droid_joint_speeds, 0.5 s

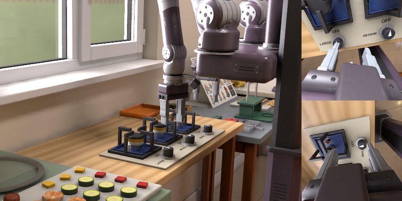R joints 9 26 47 124 -1 -17 81, 242 -218 141, 0 0 -100, -100 0 0, 70. L joints -21 16 65 112 -3 -13 1, 225 123 125, -1 -1 -100, -39 -92 1, 57. Torso joints 874. Base. Camera -432 1540 514, 45 -87 -21, -88 -47 3

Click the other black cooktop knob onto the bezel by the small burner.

[0.14, -0.10, -0.12, 0.05, -0.03, 0.17, -0.36, 0.25, 0.00, 0.00, 0.00, 0.00, 0.00, 0.00, 0.00, 0.39, 0.000, 0.000, 0.000, 0.000]
